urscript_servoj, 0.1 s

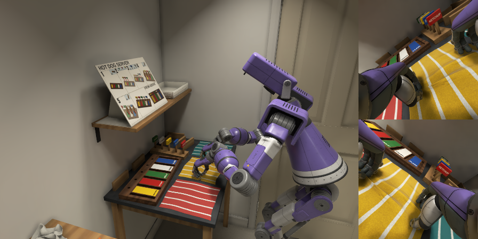R joints 55 12 -52 101 5 -82 43, 495 28 16, 0 0 -100, 98 20 0, 41, tips 15 18 125, 21 79 126, 4 70 126, -12 54 122. L joints 44 45 -43 120 12 -80 63, 462 194 13, 0 0 -100, -98 -20 0, 0, tips 17 -42 118, 20 -56 121, 5 -58 122, -12 -63 122. Torso joints 424. Base. Camera -46 1255 792, 49 -80 -34, -85 -52 -2
servoj([0.9672, 0.2110, -0.9123, 1.7666, 0.0930, -1.4230, 0.7533]) # right
rq_move(145) # right
set_thumb([0.015, 0.018, 0.125]) # right
set_index([0.021, 0.079, 0.126]) # right
set_middle([0.004, 0.070, 0.126]) # right
set_ring([-0.012, 0.054, 0.122]) # right
servoj([0.7765, 0.7802, -0.7494, 2.0910, 0.2089, -1.4045, 1.1032]) # left
rq_move(254) # left
set_thumb([0.017, -0.042, 0.118]) # left
set_index([0.020, -0.056, 0.121]) # left
set_middle([0.005, -0.058, 0.122]) # left
set_ring([-0.012, -0.063, 0.122]) # left
set_torso([0.424])
set_base([0.000, 0.000, 0.0000])

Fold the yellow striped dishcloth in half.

servoj([0.9639, 0.2122, -0.9138, 1.7574, 0.0898, -1.4129, 0.7547]) # right
rq_move(221) # right
set_thumb([0.017, 0.043, 0.119]) # right
set_index([0.021, 0.066, 0.124]) # right
set_middle([0.004, 0.062, 0.124]) # right
set_ring([-0.012, 0.067, 0.121]) # right
servoj([0.7751, 0.7782, -0.7508, 2.0842, 0.2032, -1.3971, 1.1035]) # left
rq_move(255) # left
set_thumb([0.019, -0.059, 0.110]) # left
set_index([0.020, -0.043, 0.117]) # left
set_middle([0.005, -0.048, 0.120]) # left
set_ring([-0.012, -0.057, 0.122]) # left
